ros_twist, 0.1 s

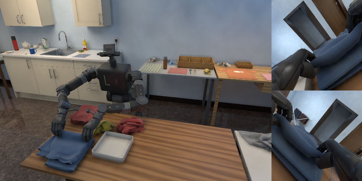R 727 -108 61, 44 15 -88, 84 29 47, 3, tips 20 42 122, 20 62 126, 4 59 125, -13 55 122, -28 57 109. L 717 89 62, 47 -4 -88, -88 9 -47, 6, tips 14 -41 122, 22 -62 126, 4 -62 126, -13 -57 122, -27 -57 109. Base. Camera 1499 708 843, -86 -29 -42, -32 95 -2

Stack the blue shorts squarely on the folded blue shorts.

right_twist: {linear: {x: -0.011, y: 0.005, z: -0.004}, angular: {x: 0.00, y: 0.00, z: 0.00}}
right_gripper: {position: 0.000}
right_thumb: {thumb_x: 0.000, thumb_y: 0.000, thumb_z: 0.000}
right_index: {index_x: 0.000, index_y: 0.000, index_z: 0.000}
right_middle: {middle_x: 0.000, middle_y: 0.000, middle_z: 0.000}
right_ring: {ring_x: 0.000, ring_y: 0.000, ring_z: 0.000}
right_little: {little_x: 0.000, little_y: 0.000, little_z: 0.000}
left_twist: {linear: {x: -0.011, y: 0.005, z: -0.007}, angular: {x: 0.00, y: 0.00, z: 0.00}}
left_gripper: {position: 0.000}
left_thumb: {thumb_x: 0.000, thumb_y: 0.000, thumb_z: 0.000}
left_index: {index_x: 0.000, index_y: 0.000, index_z: 0.000}
left_middle: {middle_x: 0.000, middle_y: 0.000, middle_z: 0.000}
left_ring: {ring_x: 0.000, ring_y: 0.000, ring_z: 0.000}
left_little: {little_x: 0.000, little_y: 0.000, little_z: 0.000}
cmd_vel: {linear: {x: 0.000, y: 0.000}, angular: {z: 0.00}}
